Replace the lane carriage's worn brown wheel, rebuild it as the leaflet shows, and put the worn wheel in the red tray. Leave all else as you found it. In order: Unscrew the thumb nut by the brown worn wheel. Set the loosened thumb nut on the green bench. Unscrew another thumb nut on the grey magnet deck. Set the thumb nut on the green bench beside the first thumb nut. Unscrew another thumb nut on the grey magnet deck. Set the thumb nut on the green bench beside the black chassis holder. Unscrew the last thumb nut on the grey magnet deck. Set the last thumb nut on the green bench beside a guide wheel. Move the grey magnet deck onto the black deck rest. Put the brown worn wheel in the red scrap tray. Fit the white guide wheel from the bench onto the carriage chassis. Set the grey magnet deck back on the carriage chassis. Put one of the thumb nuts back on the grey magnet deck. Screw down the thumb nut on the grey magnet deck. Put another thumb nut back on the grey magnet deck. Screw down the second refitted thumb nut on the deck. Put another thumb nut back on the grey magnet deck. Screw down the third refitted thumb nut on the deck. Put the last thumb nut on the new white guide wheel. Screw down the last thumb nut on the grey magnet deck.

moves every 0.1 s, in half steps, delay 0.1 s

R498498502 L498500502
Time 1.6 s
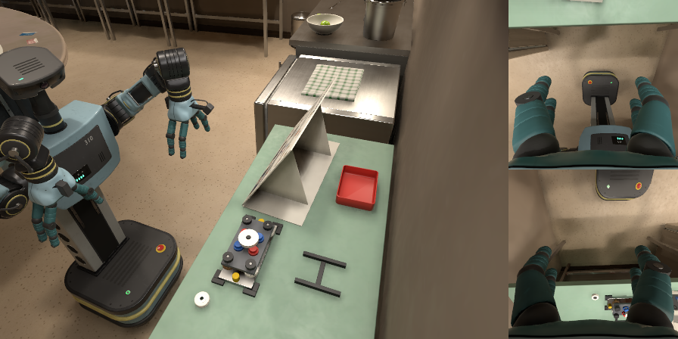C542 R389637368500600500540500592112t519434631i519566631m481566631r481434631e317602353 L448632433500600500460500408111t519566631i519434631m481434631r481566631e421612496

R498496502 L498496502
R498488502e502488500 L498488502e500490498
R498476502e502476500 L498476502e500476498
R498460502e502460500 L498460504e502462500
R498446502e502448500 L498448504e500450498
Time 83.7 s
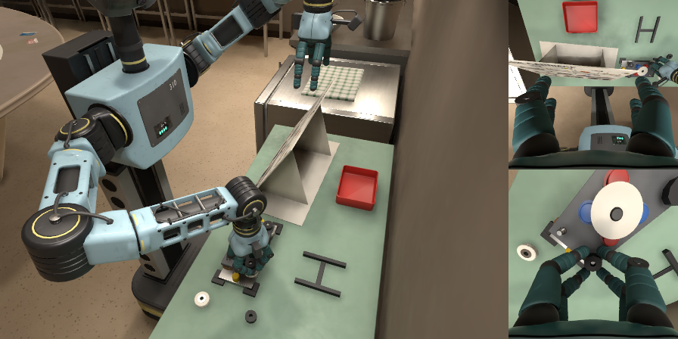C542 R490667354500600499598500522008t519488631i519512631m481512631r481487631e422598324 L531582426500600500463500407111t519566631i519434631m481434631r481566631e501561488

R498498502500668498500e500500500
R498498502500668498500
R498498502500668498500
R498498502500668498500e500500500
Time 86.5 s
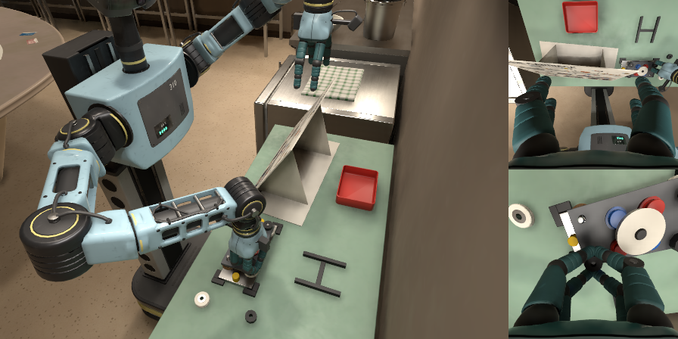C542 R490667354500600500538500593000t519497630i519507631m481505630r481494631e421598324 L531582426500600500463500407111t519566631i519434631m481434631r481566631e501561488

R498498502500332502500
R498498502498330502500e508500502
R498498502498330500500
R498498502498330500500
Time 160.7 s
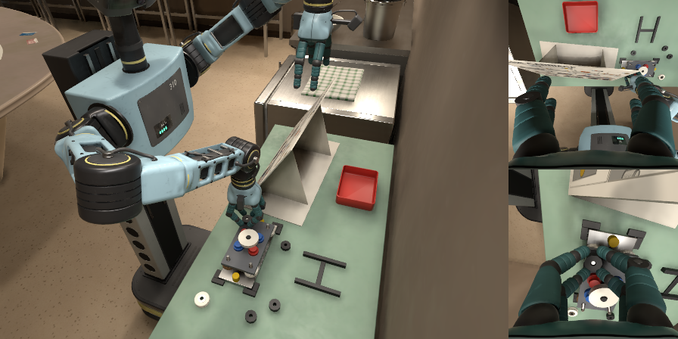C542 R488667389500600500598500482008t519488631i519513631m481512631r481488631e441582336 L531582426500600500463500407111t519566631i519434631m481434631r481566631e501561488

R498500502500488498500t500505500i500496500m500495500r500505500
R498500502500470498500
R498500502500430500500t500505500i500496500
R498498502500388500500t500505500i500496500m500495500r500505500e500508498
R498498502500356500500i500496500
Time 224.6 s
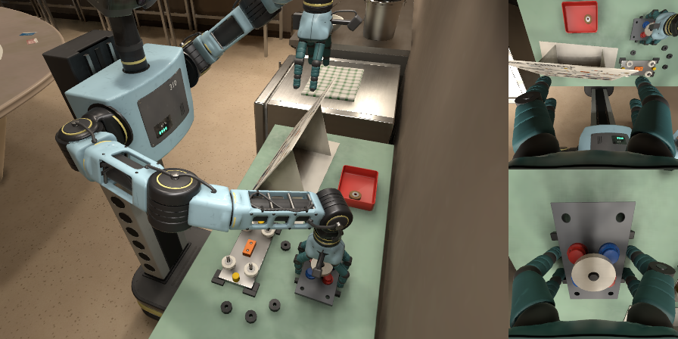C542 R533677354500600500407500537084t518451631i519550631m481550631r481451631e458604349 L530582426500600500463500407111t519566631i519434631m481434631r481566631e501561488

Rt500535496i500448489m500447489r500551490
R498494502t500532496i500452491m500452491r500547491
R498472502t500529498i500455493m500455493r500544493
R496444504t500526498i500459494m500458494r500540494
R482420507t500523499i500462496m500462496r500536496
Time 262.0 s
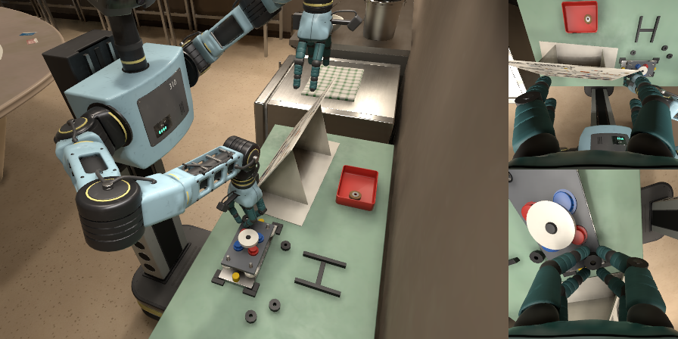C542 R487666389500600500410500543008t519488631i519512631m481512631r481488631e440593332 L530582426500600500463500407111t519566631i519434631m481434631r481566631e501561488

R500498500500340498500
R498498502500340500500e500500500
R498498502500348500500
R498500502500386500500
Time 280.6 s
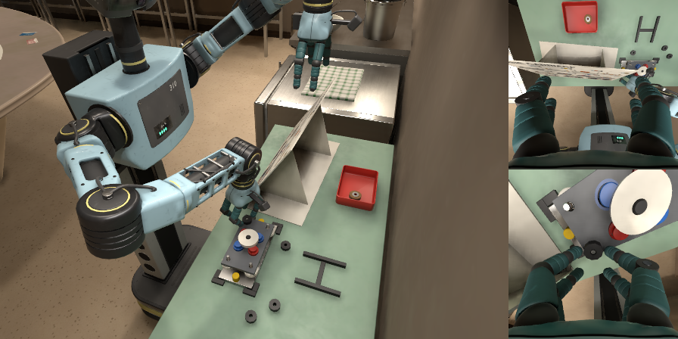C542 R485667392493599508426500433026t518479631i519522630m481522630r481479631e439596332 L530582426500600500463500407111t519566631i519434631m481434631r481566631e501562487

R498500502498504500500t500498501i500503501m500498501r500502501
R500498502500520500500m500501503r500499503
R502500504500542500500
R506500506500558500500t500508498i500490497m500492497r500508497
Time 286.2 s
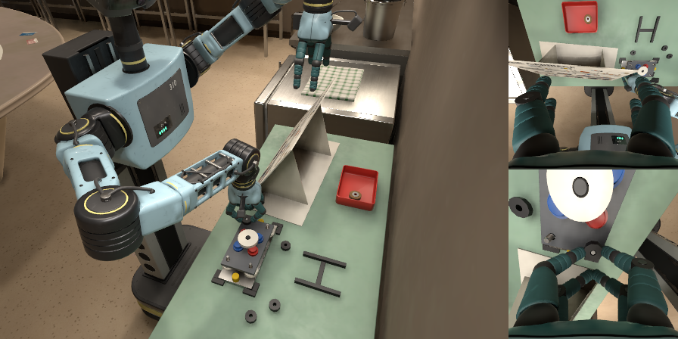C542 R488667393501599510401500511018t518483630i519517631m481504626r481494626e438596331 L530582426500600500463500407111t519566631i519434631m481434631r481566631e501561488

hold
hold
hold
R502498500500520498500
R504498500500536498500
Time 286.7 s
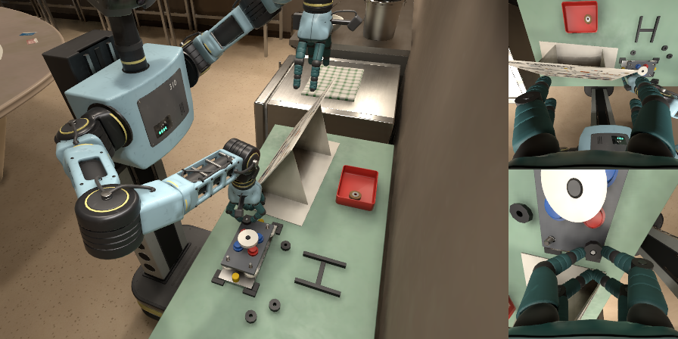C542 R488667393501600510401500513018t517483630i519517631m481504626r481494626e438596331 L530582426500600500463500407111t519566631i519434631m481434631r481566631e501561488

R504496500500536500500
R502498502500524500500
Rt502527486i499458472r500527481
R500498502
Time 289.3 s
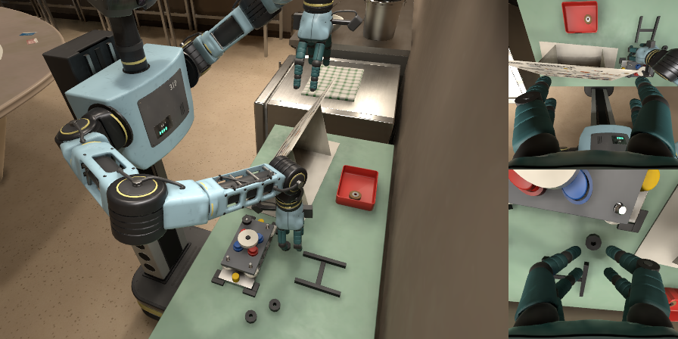C542 R517672373509600498519500598033t518476631i519525631m481524631r481476631e447597338 L530582426500600500463500407111t519566631i519434631m481434631r481566631e501561488

hold
hold
R498512502
R496522502
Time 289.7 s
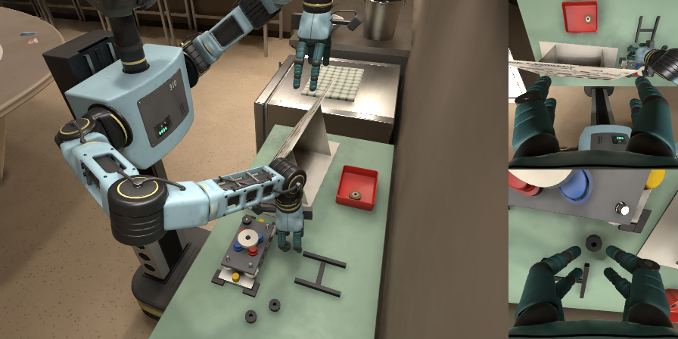C542 R517672373510599498520501598033t518476631i519525631m481524631r481476631e447597338 L530582426500600500463500407111t519566631i519434631m481434631r481566631e501561488

R496530502
R496530502
R498522502
hold
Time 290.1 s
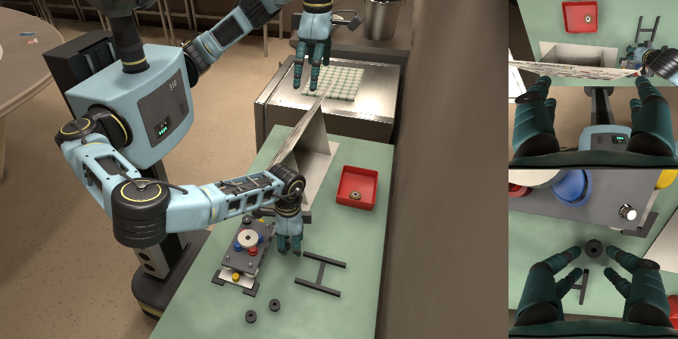C542 R517677373510599497519501598033t518476631i519525631m481524631r481476631e448600338 L530582426500600500463500407111t519566631i519434631m481434631r481566631e501561488

hold
hold
hold
Rt500506500i500494500m500494500r500506500
Ri500489500m500490500r500510500
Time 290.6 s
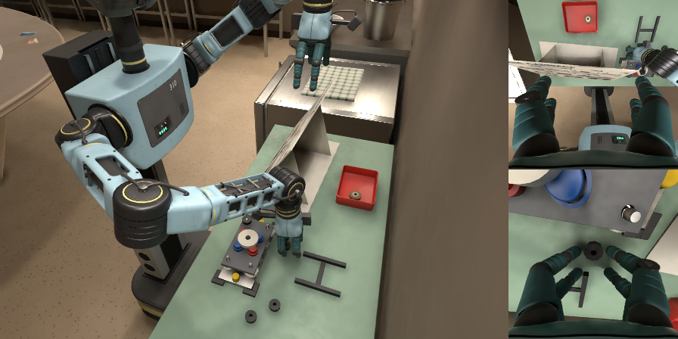C542 R517678374510599497519501598031t518477631i519524631m481523631r481476631e448600338 L530582426500600500463500407111t519566631i519434631m481434631r481566631e501561488

Rt500506500i500493500m500495500r500505500
Rt500506500i500494500m500495500r500505500
Rt500504499i500495498m500497499r500503499
R498500500t500508497i500487495m500490496r500511496
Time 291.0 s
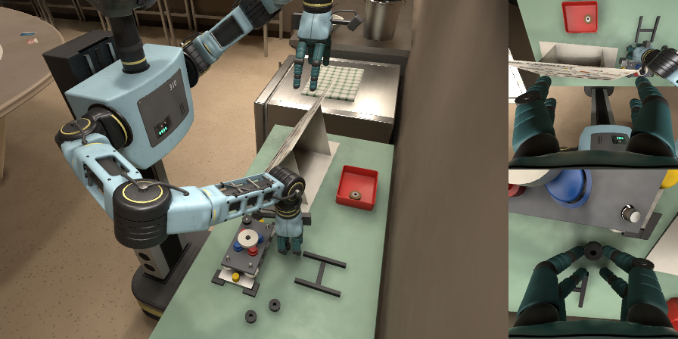C542 R517677374510599498519501598022t518482632i519520632m481516631r481483631e448600338 L530582426500600500463500407111t519566631i519434631m481434631r481566631e501561488

Rt500512495i500480492m500484493r500517493
Rt500513494i500479491m500484493r500516493
Rt500514495i500478491m500488495r500512495
hold
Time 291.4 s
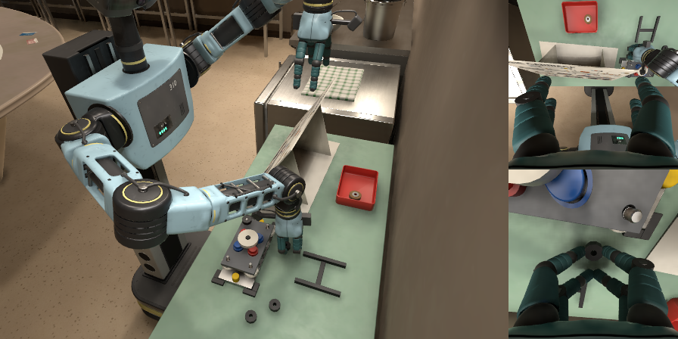C542 R517678373510599498519501598020t518483631i519519631m481506627r481494627e448600338 L530582426500600500463500407111t519566631i519434631m481434631r481566631e501561488

hold
Rr500508496
R498494502
R498472502
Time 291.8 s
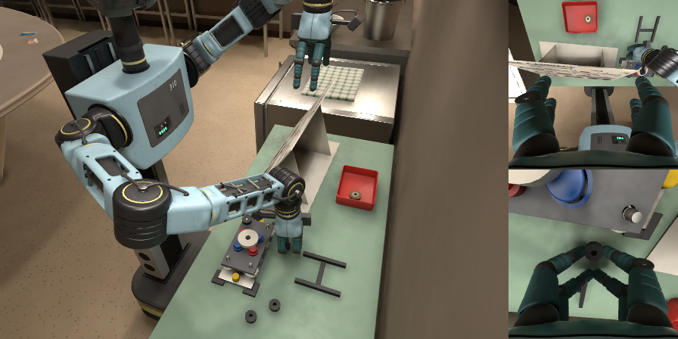C542 R517678373510599498519501598020t518483631i519519631m481506627r481494627e448600338 L530582426500600500463500407111t519566631i519434631m481434631r481566631e501561488

R498444502500498500500
R496412508500480500500
R490396514500456500500e484456491
R481412525500422500500e484464491
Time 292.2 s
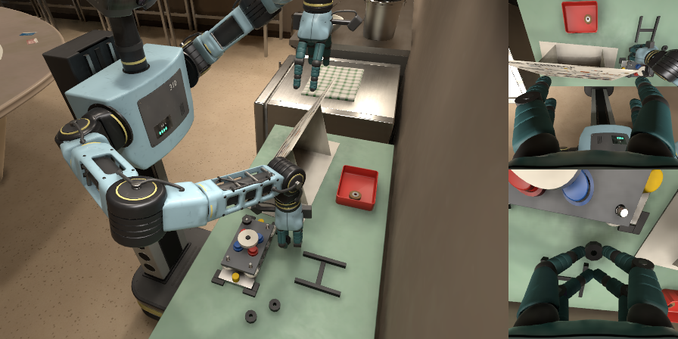C542 R517667374510599498512500599020t518483631i519519631m481506627r481494627e446596337 L530582426500600500463500407111t519566631i519434631m481434631r481566631e501561488

R473440533500392500500e486478492
R467468539500370500500e488494492
R463486541500360500500e490504492
R459494541500356500500e494510494
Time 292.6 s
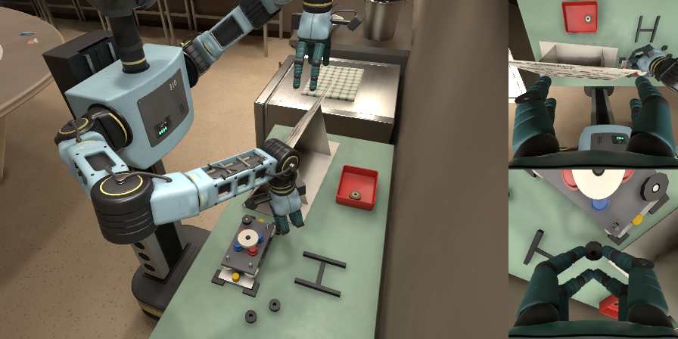C542 R512660379510599505453501588020t518483631i519519631m481506627r481494627e444593335 L530582426500600500463500407111t519566631i519434631m481434631r481566631e501561488

R455498538500356500500e496508496
R453498534500356502500
R451502530500358502500
R455512524500370500500
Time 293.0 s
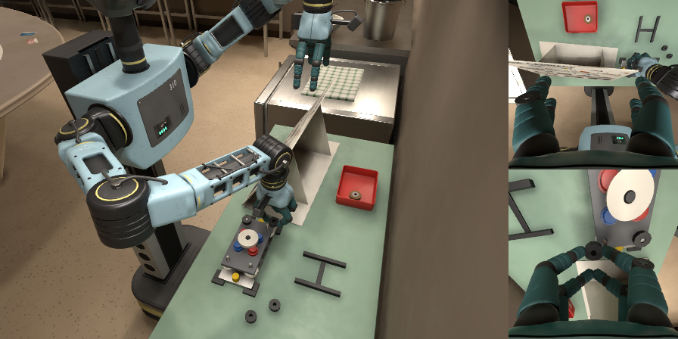C542 R506660385503599510405500531020t518483631i519519631m481506627r481494627e443594335 L530582426500600500463500407111t519566631i519434631m481434631r481566631e501561488

R461520521500388500500e502514500
R472520513500422500500
hold
hold
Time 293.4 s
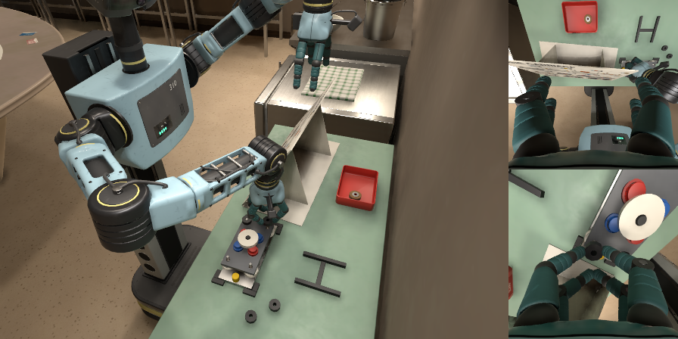C542 R501662387498599510402500482020t518483631i519519631m481506627r481494627e443596334 L530582426500600500463500407111t519566631i519434631m481434631r481566631e501561488

hold
hold
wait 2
R500504500
R500508500
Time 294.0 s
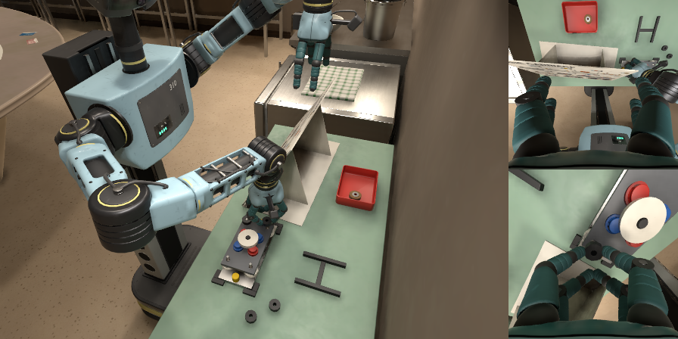C542 R500663388498599510402500480020t518483631i519519631m481506627r481494627e443596334 L530582426500600500463500407111t519566631i519434631m481434631r481566631e501561488

R500512500
R500512502
R500514502
R498514502
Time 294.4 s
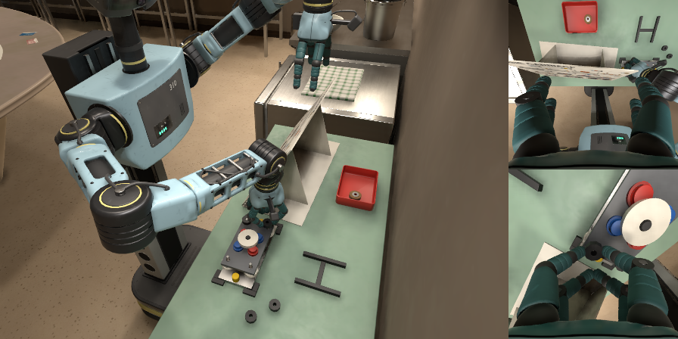C542 R501665387498599510402500480020t518483631i519519631m481506627r481494627e443597334 L530582426500600500463500407111t519566631i519434631m481434631r481566631e501561488

hold
hold
hold
R504500500500546500500
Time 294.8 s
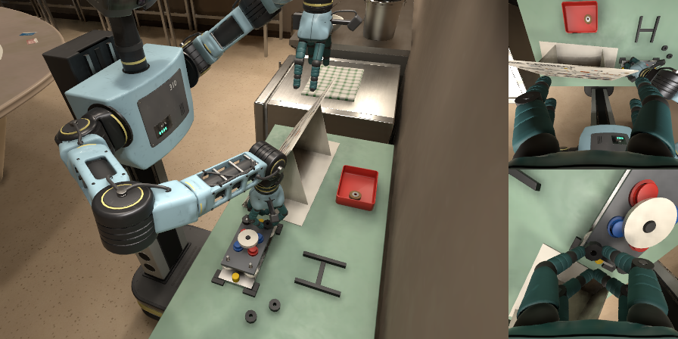C542 R501666387498599510402500480019t518483631i519518631m481506627r481494627e443598334 L530582426500600500463500407111t519566631i519434631m481434631r481566631e501561488

R510500500500590500500e500498500
R516500497500630500500e496492498
R516500495500646500500e496490498
R516500491502654500500e496492498
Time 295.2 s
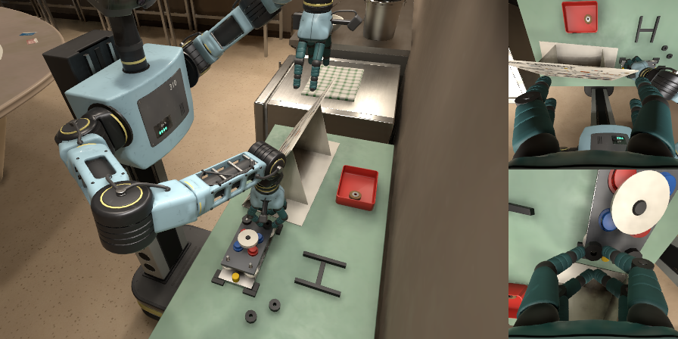C542 R503666387503600509406500533020t518483631i519518631m481506627r481494627e443597334 L530582426500600500463500407111t519566631i519434631m481434631r481566631e501562488

R514500487502656498500e502492502
R511500484500656498500e502492502
R507502480500656500500e502490502
R503502480500656500500
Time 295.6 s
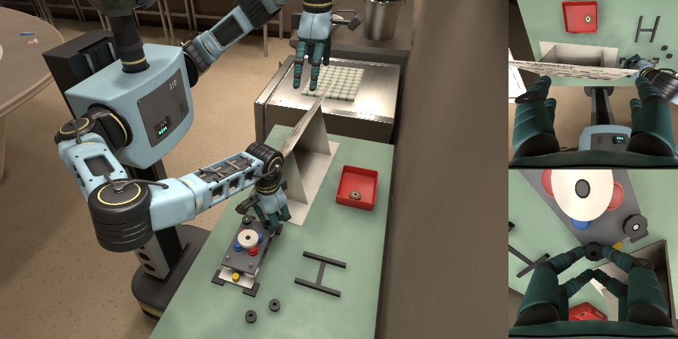C542 R505666385510599504460500592019t518483631i519518631m481506627r481494627e443595334 L530582426500600500463500407111t519566631i519434631m481434631r481566631e501561488

R499500480500656500500
R495500480500656500500
R491500480500656500500e508496506
R487500482500656500500e508496506
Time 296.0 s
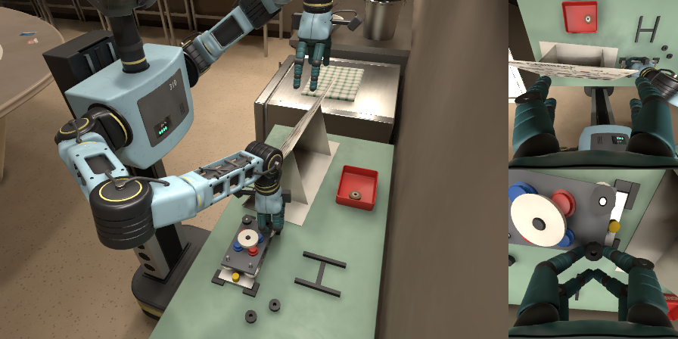C542 R505666381509600496540500591019t518483631i519518631m481506627r481494627e443595335 L530582426500600500463500407111t519566631i519434631m481434631r481566631e501561488

R485500485500648500500e508496506
R486500490498610500500e508498506
hold
hold
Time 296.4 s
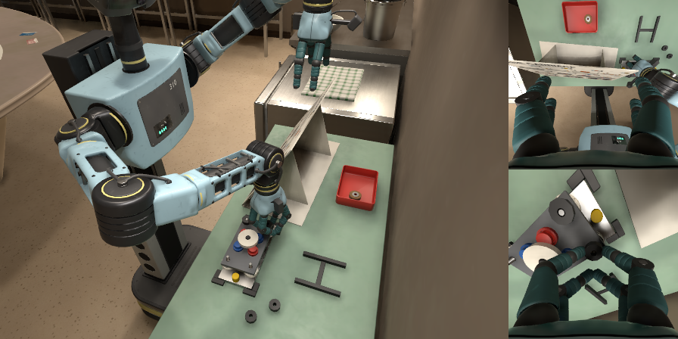C542 R503666379505599491587500549019t518483631i519518631m481506627r481494627e444594335 L530582426500600500463500407111t519566631i519434631m481434631r481566631e501561488

R496500500500510500500
hold
hold
hold
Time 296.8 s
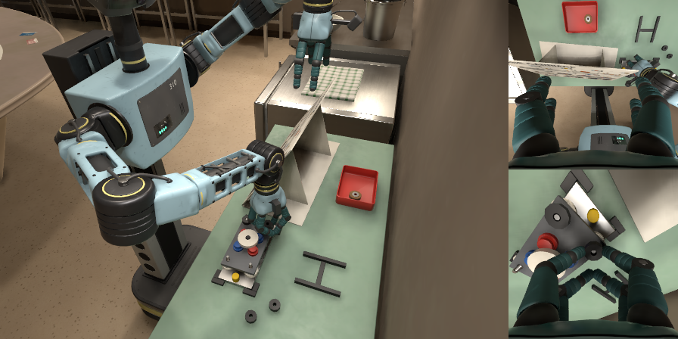C542 R503666379504599491590500545020t518483631i519519631m481506627r481494627e444594336 L530582426500600500463500407111t519566631i519434631m481434631r481566631e501561488

Rt500510497i500483493m500494497r500506497
R498498500t500503499i500494498m500498499r500502499
Rt500499500i500501500m500501500r500499500
R498494500500494500500t500497500i500503500m500503500r500497500
R504482504502462502500t500495500i500505500m500505500r500495500
R510470506506430502500t500494500i500505500m500511502r500489502
R510472506506430502500t500497500i500503500m500512503r500488503
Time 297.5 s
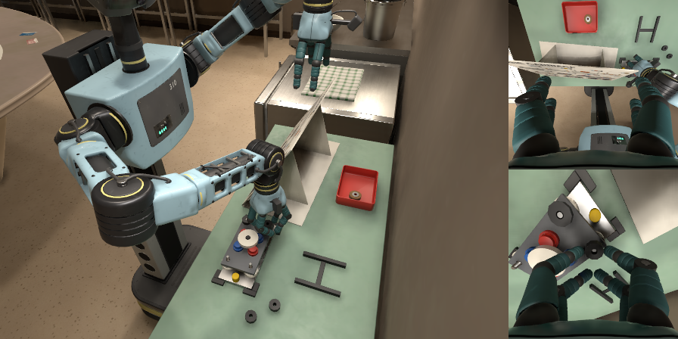C542 R504664380505600493582500557030t518478631i519524631m481511628r481489628e444594335 L530582426500600500463500407111t519566631i519434631m481434631r481566631e501561488

Ri500500499m500511503r500489503
Ri500498500r500493502
Rm500504501r500496501
Ri500499500
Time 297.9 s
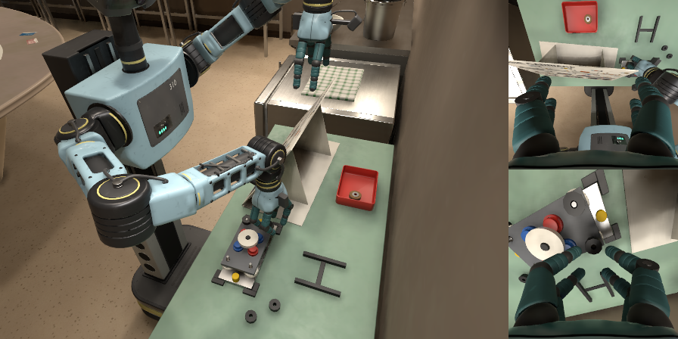C542 R505662380505600496569500572031t518477631i519523631m481521630r481479631e443594335 L530582426500600500463500407111t519566631i519434631m481434631r481566631e501561488

hold
R498498502500492502500t500506500i500494500m500495500r500505500
R492498508502454504500t500503500i500498500m500499500r500502500e502498502
R486500511502408506500t500505498i500491497m500492498r500508498e496498498
R481500515504372508500t500505500i500495500m500496500r500504500
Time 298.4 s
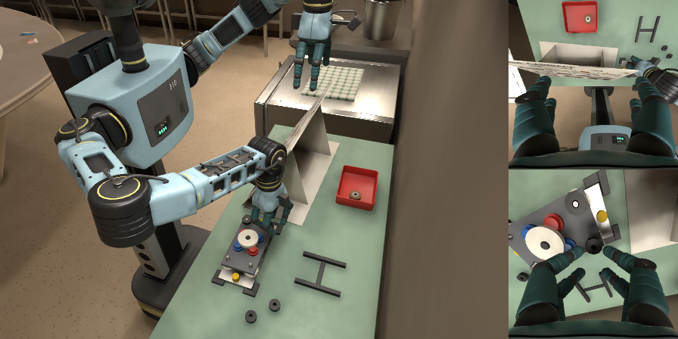C542 R504662380505600496561500580024t518480631i519520631m481520631r481481631e443593335 L530582426500600500463500407111t519566631i519434631m481434631r481566631e501561488

R479502517502352510500
R483500515500344510500i500498501m500498501r500502501
R490500512500342506500t500504501i500496501m500497501r500503501e510506506
R494500508500340504500t500503500i500497500m500496500r500503500e504504502
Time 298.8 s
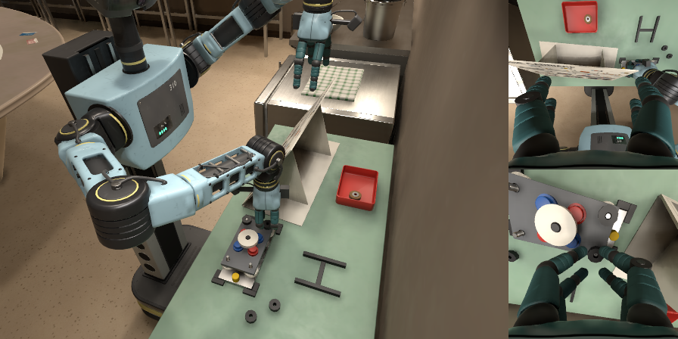C542 R502662383501600500489500599014t518485631i519515631m481516631r481485631e443595335 L530582426500600500463500407111t519566631i519434631m481434631r481566631e501561488

R496500504500340502500t500505498i500493498m500494498r500506498e504502502
R498500502500340500500t500501500i500499500m500499500r500501500
R498500500500340500500
R498508500500340500500t500499501m500501501r500499501e504508502
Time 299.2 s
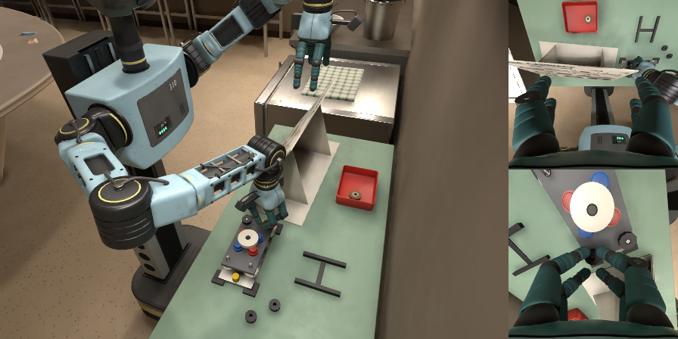C542 R501662383500600500418500558006t518489631i519511630m481512630r481488630e443595335 L530582426500600500463500407111t519566631i519434631m481434631r481566631e501561488

R498514500500340498500e504510502
R498520502500340498500e506508504
R498522502500348498500
R498518502500386498500
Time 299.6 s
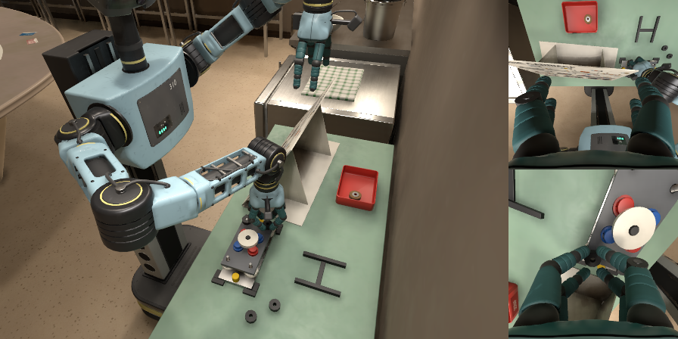C542 R501665383500600500403500477008t518488631i519512631m481512631r481488631e443597335 L530582426500600500463500407111t519566631i519434631m481434631r481566631e501561488

hold
R498504500500470500500
hold
hold
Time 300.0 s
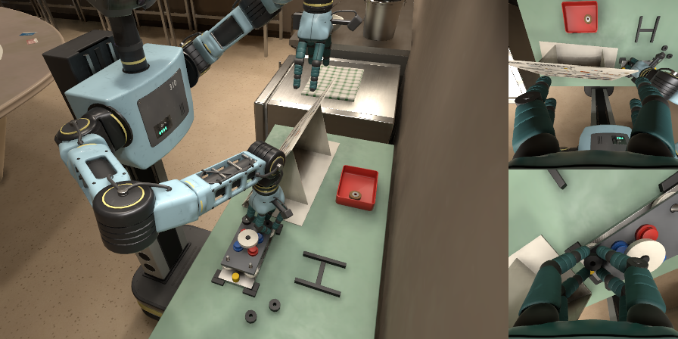C542 R501666383500600500419500442008t518488631i519512631m481512631r481488631e443598335 L530582426500600500463500407111t519566631i519434631m481434631r481566631e501561488

hold
hold
R498500502500512500500t500506500i500495500m500496500r500505500
R498500502500530500500
R498500502500568500500t500506500i500495500m500495500r500505500
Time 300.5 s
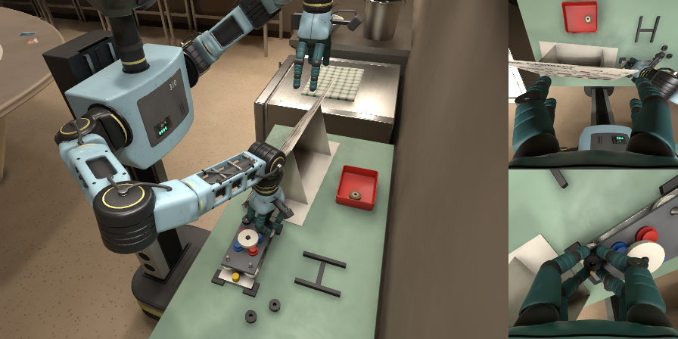C542 R501667383500600500418500443004t518490632i519510631m481511631r481489631e443598335 L530582426500600500463500407111t519566631i519434631m481434631r481566631e501561488

R498498502498604500500t500500499i500495500m500495500r500505500e500496500
R498498502498632500500i500499500m500495500r500499500
R498498502498646500500t500505498i500496498m500496498r500504498
R500500502500652500500t500511496i500489494m500490494r500511494e500496500
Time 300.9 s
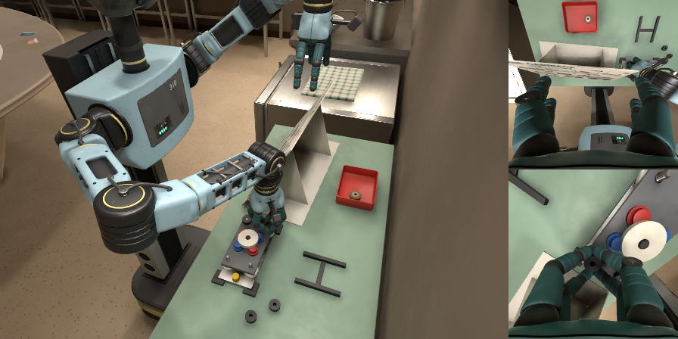C542 R501667383500600500400500492000t518491631i519506631m481507631r481492631e444598335 L530582426500600500463500407111t519566631i519434631m481434631r481566631e501561488

R500500500500654500500t500515493i500483490m500484490r500518490
R498498500500654500500t500514493i500482490m500483490r500519490
R498498502500654500500r500517491
R498498502500654500500t500513494e500496500
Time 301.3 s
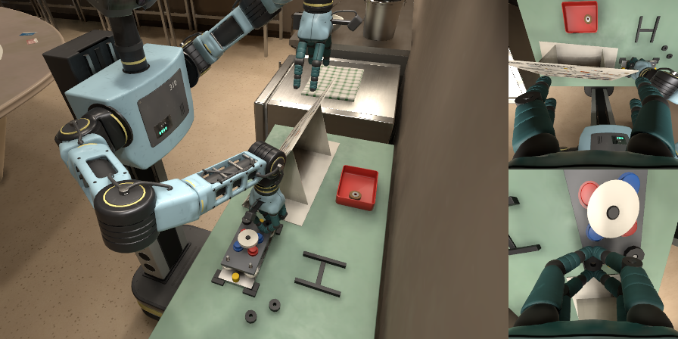C542 R501667383500600500425500567000t519494630i519505630m481506630r481495630e444598335 L530582426500600500463500407111t519566631i519434631m481434631r481566631e501561488

R498498502500654500500
R498498502500654500500
R498498502500654500500e502496502
R498498502500654500500
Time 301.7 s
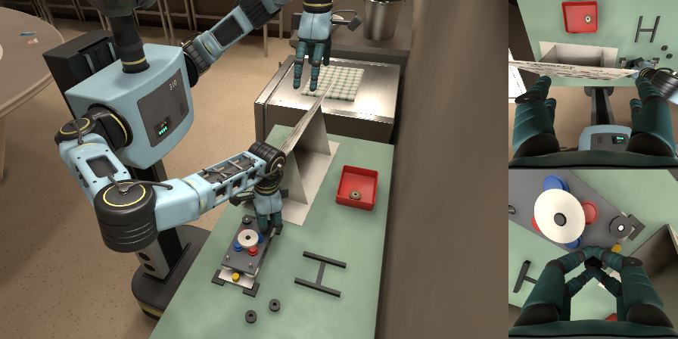C542 R501667383500600500497500600000t519494631i519505630m481506630r481495630e444597335 L530582426500600500463500407111t519566631i519434631m481434631r481566631e501561488

R498498502500654500500
R498496502500654500500e502494502
R498498502500646498500
R498496502500610498500
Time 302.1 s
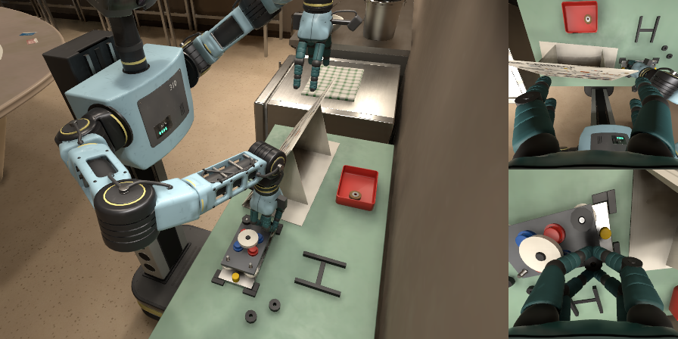C542 R501667383500600500571500571000t519494631i519505630m481506630r481495630e444596335 L530582426500600500463500407111t519566631i519434631m481434631r481566631e501561488

hold
hold
R498498502500510500500t500511495i500485492m500486493r500514493
Rt500509496i500488494m500489495r500511495
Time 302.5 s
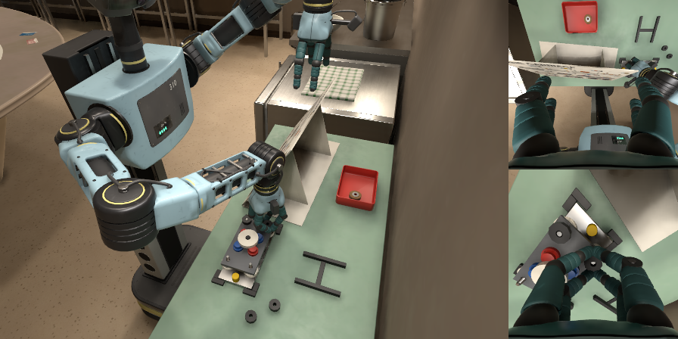C542 R501667383500600500592500540000t519494631i519505630m481506630r481495630e444596335 L530582426500600500463500407111t519566631i519434631m481434631r481566631e501561488

hold
hold
R500498502500484500500t500506497i500491496m500492496r500508496
R500498502500464500500t500501499i500498499m500498499r500502499
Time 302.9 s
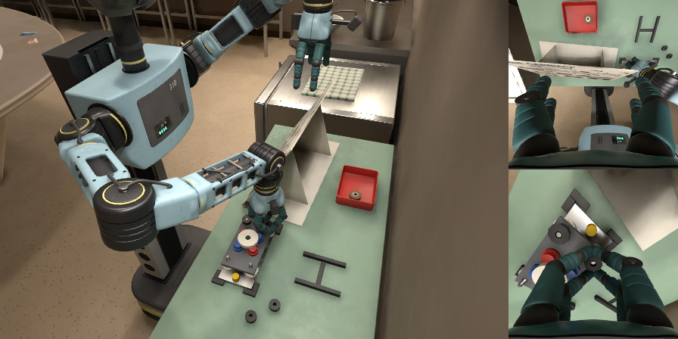C542 R501667383500600500592500540000t519494631i519506630m481506630r481495630e444596335 L530582426500600500463500407111t519566631i519434631m481434631r481566631e501561488

R498498502500426500500t500494501i500506501m500506501r500493501
R498498502500392500500e500500500
R498498502498368500500t500495500i500505500
R498498500498356500500
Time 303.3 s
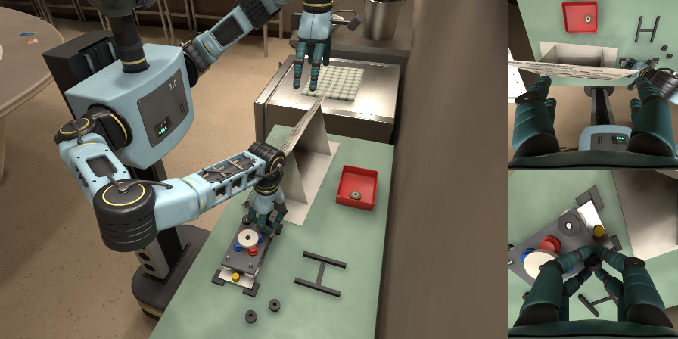C542 R501667383500600500563500577006t519489631i519511631m481511631r481489631e444597335 L530582426500600500463500407111t519566631i519434631m481434631r481566631e501561488

R498498500498350500500m500501500
R498498500500348500500e500502500
R498500502500348500500
R500500502500348500500
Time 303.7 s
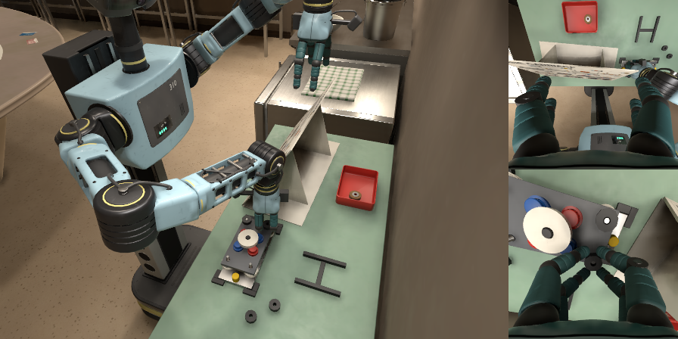C542 R501667383500600500489500599008t519488631i519512631m481512631r481488631e444597335 L530582426500600500463500407111t519566631i519434631m481434631r481566631e501561488

R500500502500348500500e506500504
R498498502500348500500
R498500502500348500500
R498500502500348500500
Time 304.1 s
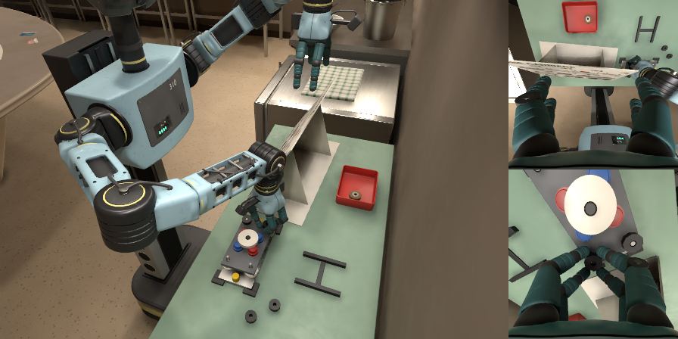C542 R501667383500600500421500561008t519488631i519512631m481512631r481488631e444597335 L530582426500600500463500407111t519566631i519434631m481434631r481566631e501561488

R498500500498348500500e500502500
R498498500500348498500
R498498500500346498500
R498498502500354500500e500498500
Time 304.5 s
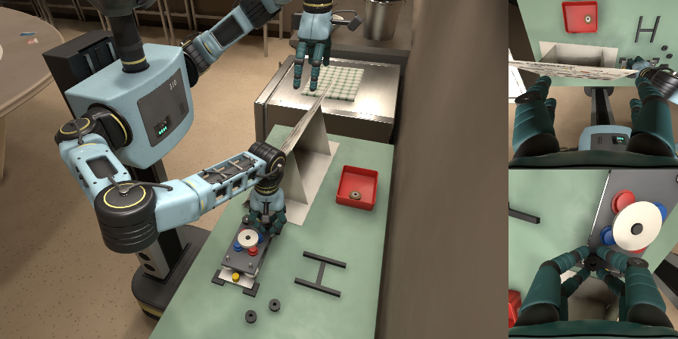C542 R501667383500600500401500485008t519488631i519512631m481512631r481488631e443598335 L530582426500600500463500407111t519566631i519434631m481434631r481566631e501561488

R498498502500392500500
R500498502500436500500
hold
hold
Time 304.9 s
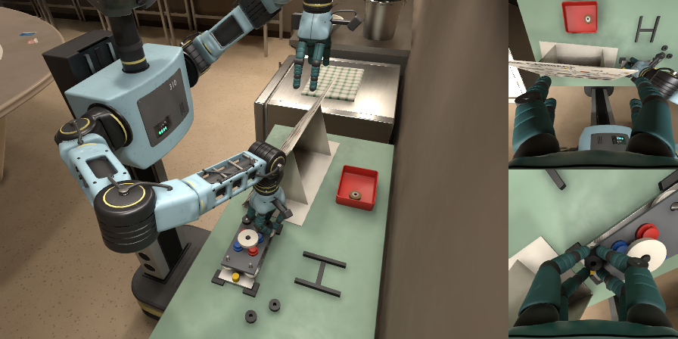C542 R501667383500600500418500442008t519488631i519512631m481512631r481488631e444598335 L530582426500600500463500407111t519566631i519434631m481434631r481566631e501561488

hold
hold
R498498502498512500500t500504500i500495500m500495500r500505500
R498498502498530500500
R498498502500566500500t500504500m500495500r500505500
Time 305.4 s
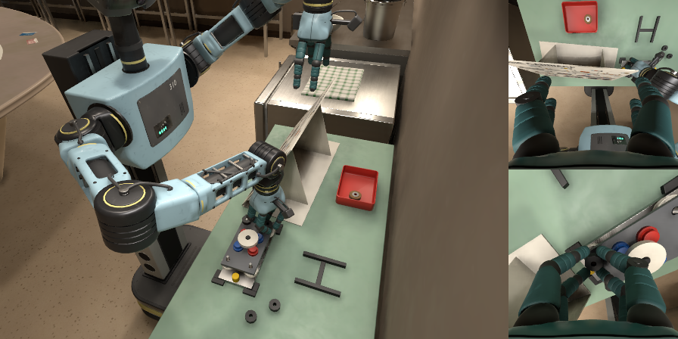C542 R501667383500600500418500443005t519489631i519510631m481510631r481489631e444598335 L530582426500600500463500407111t519566631i519434631m481434631r481566631e501561488

R498500500500604498500t500505500i500495500m500495500r500505500
R498500500500632498500r500504500e502498502
R498500502500646500500t500503498i500495497m500493497r500506497
R498500502500652500500t500507496i500488494m500486493r500513493
